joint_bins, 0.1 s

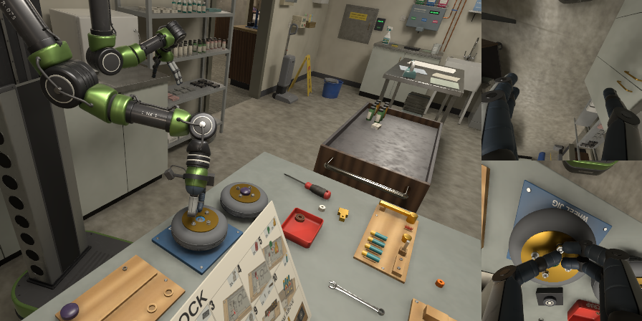R joints -10 23 61 -40 -84 -86, 603 -201 77, 1 1 -100, -18 98 1, 0, tips 0 -9 128, 12 9 132, -12 6 129. L joints 63 -8 118 -43 -111 -86, 166 550 193, 4 13 -99, -98 17 -1, 126, tips 0 75 145, 12 -74 147, -12 -74 147. Torso joints 845. Base. Camera 816 -837 648, -14 85 -50, 97 23 12

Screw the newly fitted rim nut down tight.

131 139 111 142 111 166 0 128 129 127 128 128 128 128 127 128 128 128 128 128 128 128 255 128 128 128 128 128 128 128 128 128 128 128 128 128
